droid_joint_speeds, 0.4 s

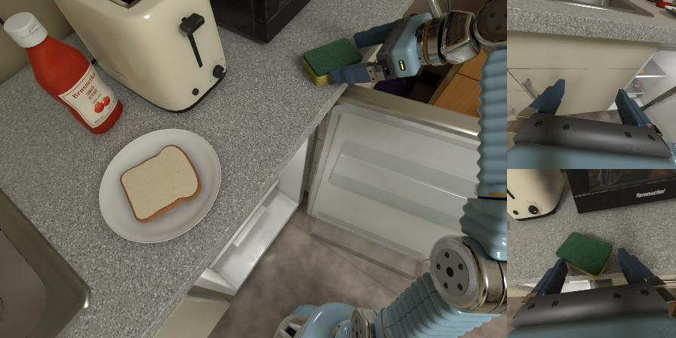R joints 68 -7 5 54 39 83 126, 345 -589 939, 83 -8 -55, -10 -100 0, 94. L joints 6 -44 4 118 19 51 139, 325 246 847, 82 -35 -45, -40 -91 -2, 94. Torso joints 132. Camera 282 -153 1317, 28 -36 -89, -88 -46 -9

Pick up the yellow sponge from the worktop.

[-0.10, 0.13, 0.18, -0.13, -0.21, -0.12, 0.17, 0.00, 0.00, 0.00, 0.00, 0.00, 0.00, 0.00, 0.00, 0.00, 0.000]
